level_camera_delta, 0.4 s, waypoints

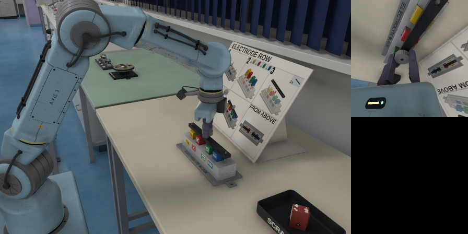R 93 385 742, 0 100 0, 36 0 93, 28. Base. Camera 484, 0 43 90, 100 1 0

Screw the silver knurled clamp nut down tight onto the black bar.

R509501490500604500472 B500500500
